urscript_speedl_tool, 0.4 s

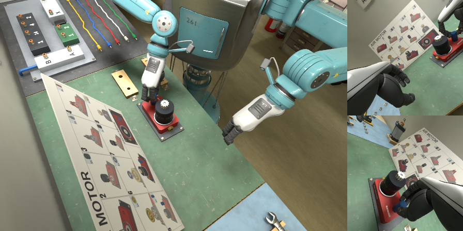R -25 544 428, 0 100 0, -41 0 -91, 14, tips 14 31 124, 22 59 125, 4 60 125. L 204 481 261, 0 100 0, 82 0 57, 29, tips 15 -25 124, 24 -69 126, 7 -69 125. Base. Camera 621, 6 84 54, 100 -8 0

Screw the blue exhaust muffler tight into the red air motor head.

speedl(in_tool([0.000, 0.000, 0.001, 0.00, 0.01, 1.13]), a=5) # right
rq_move(255) # right
set_thumb([0.005, 0.011, -0.006]) # right
set_index([-0.002, -0.007, -0.004]) # right
set_middle([-0.002, -0.008, -0.002]) # right
speedl(in_tool([0.000, 0.000, 0.000, 0.00, 0.00, 0.00]), a=5) # left
rq_move(179) # left
set_thumb([0.000, 0.000, 0.000]) # left
set_index([0.000, 0.000, 0.000]) # left
set_middle([0.000, 0.000, 0.000]) # left
set_base([0.000, 0.000, 0.000])
